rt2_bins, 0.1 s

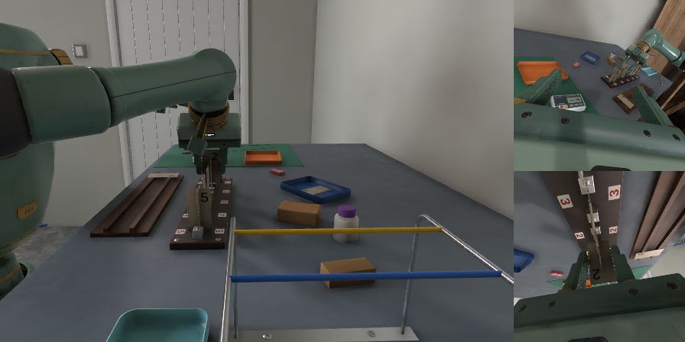R 565 -4 68, -10 52 -85, -99 -17 1, 35. L 402 358 172, 75 -65 -11, -64 -76 16, 110. Camera 683 -653 237, -4 96 -26, 100 4 0

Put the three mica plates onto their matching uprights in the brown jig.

0 128 128 124 128 128 128 196 128 128 128 128 128 128 0
